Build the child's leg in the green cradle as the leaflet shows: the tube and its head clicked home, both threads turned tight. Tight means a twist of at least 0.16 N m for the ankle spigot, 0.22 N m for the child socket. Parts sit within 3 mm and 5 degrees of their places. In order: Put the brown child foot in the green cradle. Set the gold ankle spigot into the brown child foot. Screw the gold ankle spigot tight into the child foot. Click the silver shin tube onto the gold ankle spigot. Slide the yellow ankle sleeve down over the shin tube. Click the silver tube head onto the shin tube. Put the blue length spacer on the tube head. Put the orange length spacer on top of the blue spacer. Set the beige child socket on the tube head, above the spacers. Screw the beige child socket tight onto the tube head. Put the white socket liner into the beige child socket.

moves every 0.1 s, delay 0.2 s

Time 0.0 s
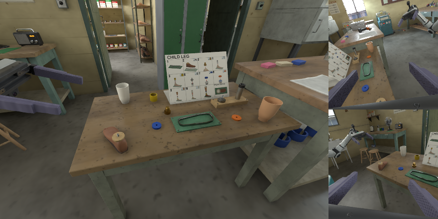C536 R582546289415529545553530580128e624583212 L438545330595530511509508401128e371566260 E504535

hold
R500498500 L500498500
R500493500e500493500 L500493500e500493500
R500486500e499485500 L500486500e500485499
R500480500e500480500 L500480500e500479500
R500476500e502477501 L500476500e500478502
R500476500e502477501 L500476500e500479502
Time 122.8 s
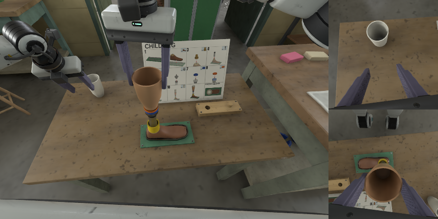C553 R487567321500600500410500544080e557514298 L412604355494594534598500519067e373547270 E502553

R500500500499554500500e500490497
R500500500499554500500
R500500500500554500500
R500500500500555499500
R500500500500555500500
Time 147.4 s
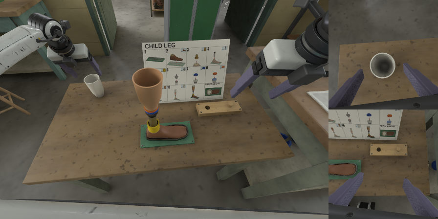C553 R562575318502595531600500496100e623508255 L406608383493593536598500518100e389549287 E502553

L498513506500498500500
L498520507500498500500
L497523508501497500500
L497520507
L498513506
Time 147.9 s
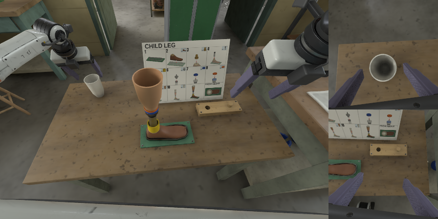C553 R562575318502595531600500496100e623508255 L406615386492593536598500520100e392552289 E502553

L500506503
hold
L500500500
L500500500500500500472
L500500500
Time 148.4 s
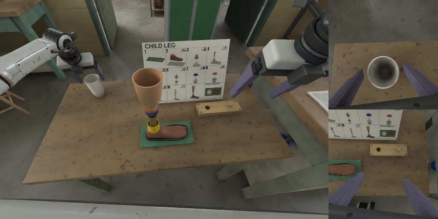C553 R562574319502595531600500496100e623508255 L405620388492593536598500522100e394554290 E502553

hold
hold
hold
L500500500500500500495
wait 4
L500489500
L502476499500501500500
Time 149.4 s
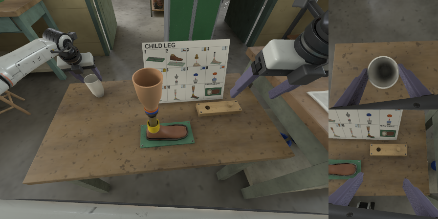C553 R562575318502595531600500496100e623508255 L405620388492593536598500522074e394554290 E502553

L508462494500503500500
L514453488499505500500
L522450482499506499500
L529451477499507499500
L532453474499509500500
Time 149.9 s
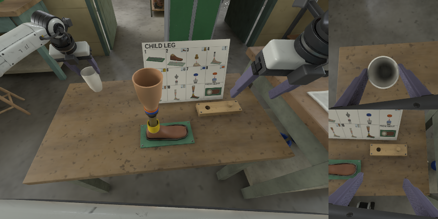C553 R562575318502595531600500496100e623508255 L411599383495593537599500515074e389546288 E502553

L535454472498510500500
L536455472498510500500
L537455472499510500500
L537456471499511499500
L537456471499511499500
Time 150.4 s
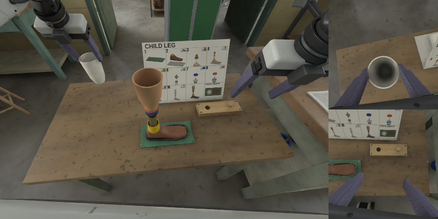C553 R562575318502595531600500496100e623508255 L428575369500593536600501499074e387537287 E502553

L537455471499511500500
L537455471499512500500e510471505
L537456471499511499500e508462500
L537457471500511499500e510459498
L538459470500510500500e513460497
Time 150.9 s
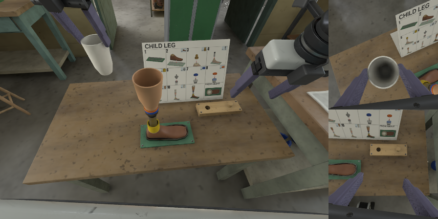C553 R562575319502595531600500496100e623508255 L448551353508593535597500477074e392523290 E502553

R500499500 L540461469500509500500e516461496
L543468466500509499500e517463495
L545476464500509499500e519470497
L544489466501507500500e520481501
L540500469500505500500
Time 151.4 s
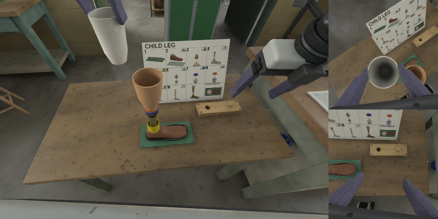C553 R562574318502595531600500496100e623508255 L471530335514593534592500460074e401502288 E502553

L530505477500504499500
L518506486
L508504493
hold
L500500500499501500500
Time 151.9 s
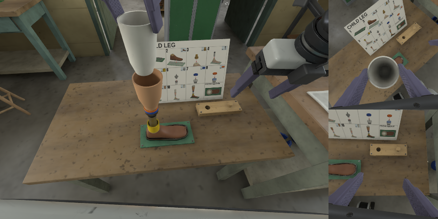C553 R562574318502595531600500496100e623508255 L487530322517593533589501454074e408499289 E502553

hold
L500500500500500500500
L500501500
L500506500
L500511500
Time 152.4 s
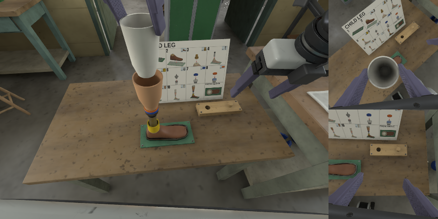C553 R562574318502595531600500496100e623508255 L487530322517593533588500453074e408499290 E502553

L500513501
L500514501
L500521500
L500528500
L500532500
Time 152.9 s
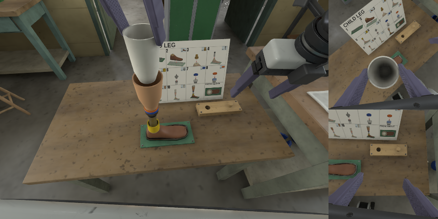C553 R562574318502595531600500496100e623508255 L487539322517593533588500453074e406503291 E502553

L500533499
L500531499
L500527500
L500519500
L500512500
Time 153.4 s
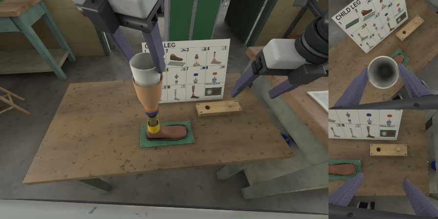C553 R562574318502595531600500496100e623508255 L487555322517593533588500453074e403511293 E502553

L500505500
hold
hold
L500501500500500500524
hold
hold
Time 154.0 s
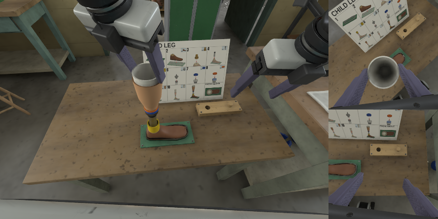C553 R562574318502595531600500496100e623508255 L488559322517593533588500453074e403512293 E502553

hold
hold
hold
L500498500
L498490497
L495482494e495488493
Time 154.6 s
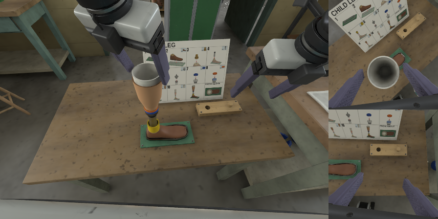C553 R562574318502595531600500496100e623508255 L487559322517593533588500453098e403512293 E502553

L486479493500498500500e491488490
L476480495499494500500
L460485499498489500500
L446491502497485501500
L440502504497482501500
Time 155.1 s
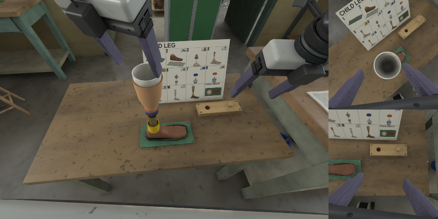C553 R562575318501595531600500496100e623508255 L476549320514593533592499461098e395509287 E502553

L440512506498480501500
L445520507499482501500
L454522507499486501500
L467517505499491501500
L479510503500495501500e490505488
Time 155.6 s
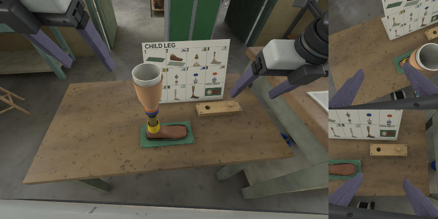C553 R562574318501595531600500496100e623508255 L448555322504594533600499491098e378518274 E502553

L490505501
L497501500500499501500
hold
hold
L500500500
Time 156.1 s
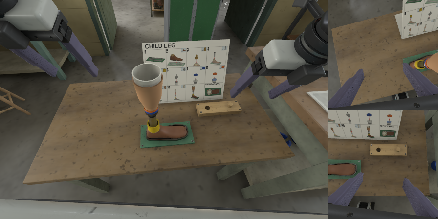C553 R562575318502595531600500496100e623508255 L440559324500594533600500498098e375519271 E502553

hold
hold
hold
hold
hold
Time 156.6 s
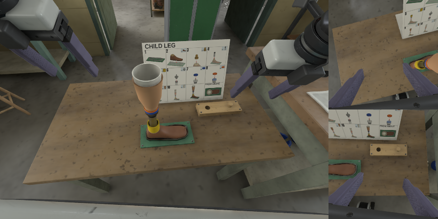C553 R562575318502595531600500496100e623508255 L439559324500594533600500498098e375519271 E502553

hold
hold
hold
hold
hold
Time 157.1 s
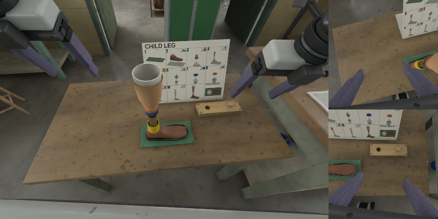C553 R562575318502595531600500496100e623508255 L440559324500594533600500498098e375519271 E502553

done
